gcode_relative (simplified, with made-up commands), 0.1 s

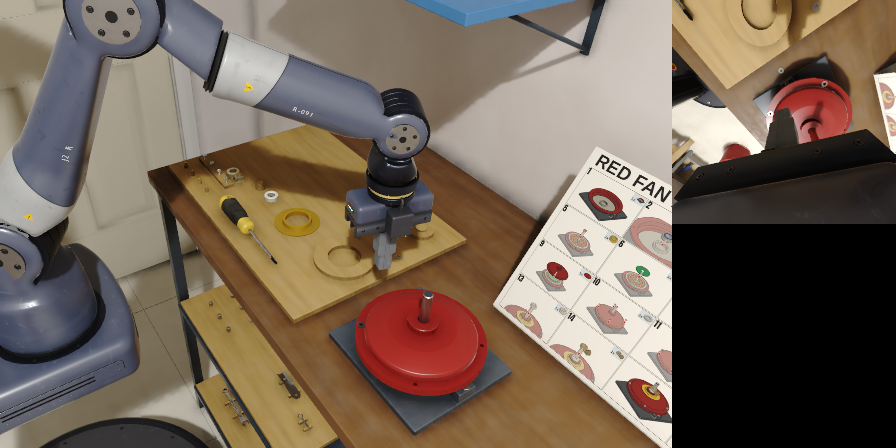R 493 -256 141, 0 1 -100, 97 -25 0, 0. Base. Camera 52 -738 715, 46 63 -62, 82 -57 3

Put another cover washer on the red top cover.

G91 G1 X1.0 Y2.0 Z-3.0 A0.0 B0.0 C-3.0 S2.2
